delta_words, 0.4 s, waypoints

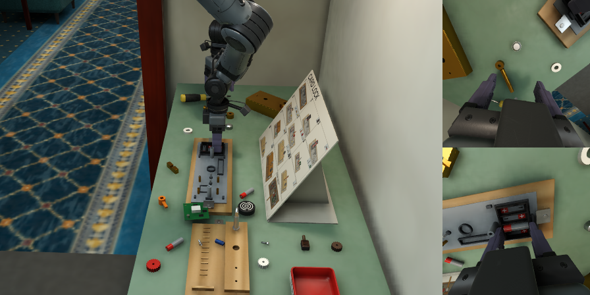R 4 803 1266, 0 100 0, 2 0 100, 52. L 11 717 1484, 0 100 0, -88 0 -48, 77. Base. Camera 849, 1 54 84, 100 -2 0

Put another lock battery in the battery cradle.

R right 10 up 36 near 24 cw 6 open 7 L right 0 B500500500
